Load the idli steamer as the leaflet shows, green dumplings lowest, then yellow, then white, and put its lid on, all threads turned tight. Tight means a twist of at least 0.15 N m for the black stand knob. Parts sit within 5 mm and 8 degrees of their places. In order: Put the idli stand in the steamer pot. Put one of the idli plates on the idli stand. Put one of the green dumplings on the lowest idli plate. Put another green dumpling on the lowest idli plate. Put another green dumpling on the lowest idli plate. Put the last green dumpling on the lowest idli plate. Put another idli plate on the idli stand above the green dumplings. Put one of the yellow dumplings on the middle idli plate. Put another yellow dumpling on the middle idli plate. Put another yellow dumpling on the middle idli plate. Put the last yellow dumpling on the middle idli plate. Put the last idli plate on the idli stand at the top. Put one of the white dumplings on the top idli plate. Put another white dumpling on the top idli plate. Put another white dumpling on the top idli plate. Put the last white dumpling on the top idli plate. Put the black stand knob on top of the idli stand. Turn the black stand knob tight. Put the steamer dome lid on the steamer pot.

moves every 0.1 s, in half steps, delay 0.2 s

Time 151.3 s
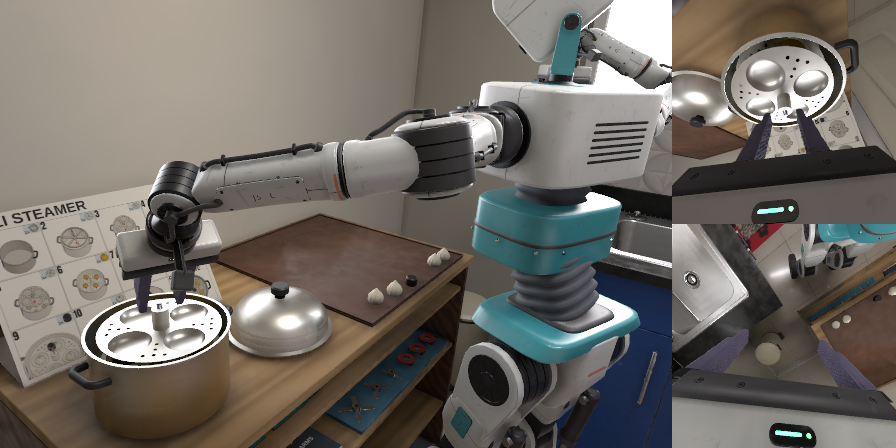C520 R653543583500600500402500479128e718510567 L437592421469582547417500445046e532520381

L572490587492506494500
L575510591489506493500
L576522592489506491500
L578530592486506490500
L579534589486506490500
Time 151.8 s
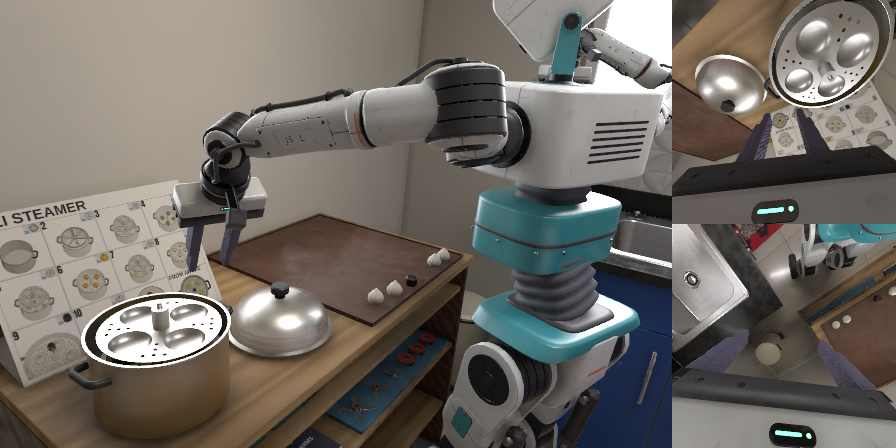C520 R653543583500600500402500479128e718510567 L457588445476589539414500448046e535507382

L578534587486506490500
L580534587484508491500
L582536584484508491500
L583536582484506491500
L586534578484506491500
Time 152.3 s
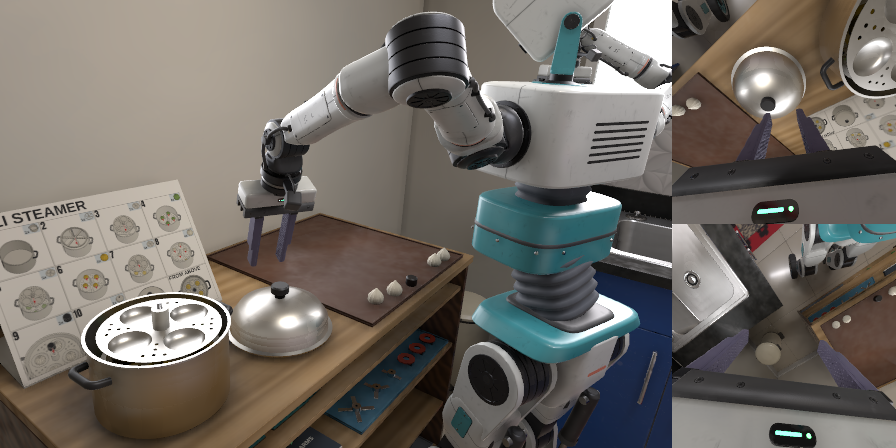C520 R653543583500600500402500479128e718510567 L479598469486596526411500454046e520499393

L589534575484506491500
L592534572484506491500
L597534566485504493500
L601536561485504494500
L604538556487506494500
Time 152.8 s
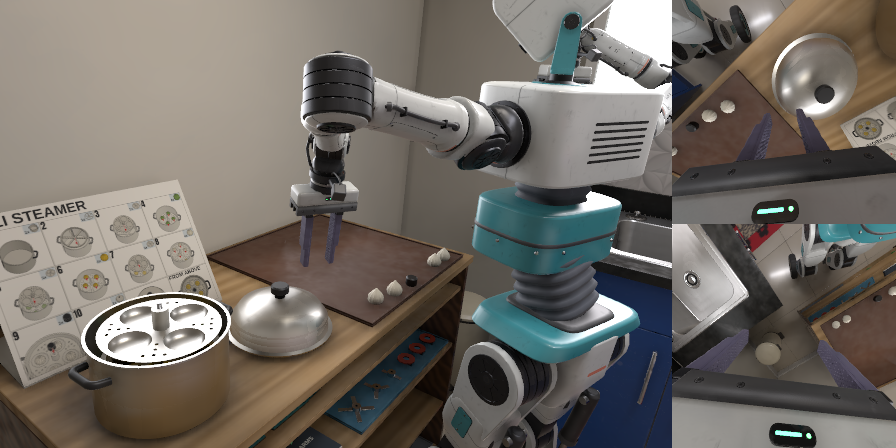C520 R653543583500600500402500479128e718510567 L501606488494599512409500459046e495522411

L602540550489504493500e475638612
L589548544490504495500e492612606
L571552535492504496500
L545548521
L522536509
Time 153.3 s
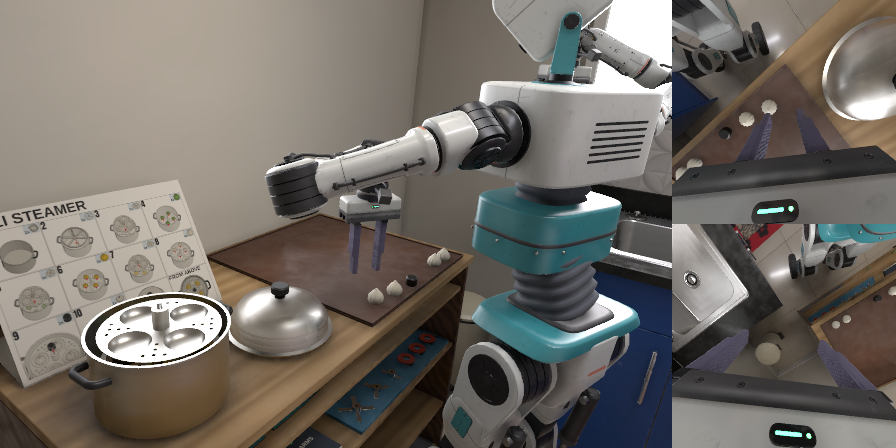C520 R653543583500600500402500479128e718510567 L527618502499600501407500463046e489557439

L508520504
hold
hold
hold
L499522498
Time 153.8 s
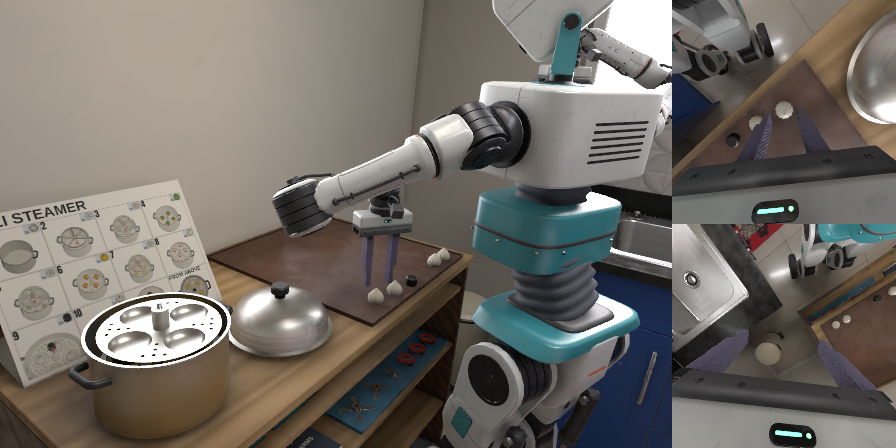C520 R653543583500600500402500479128e718510567 L532625504500600500407500463046e490561441

L499546498
L502550499
L502540499
L500522500
L500506500
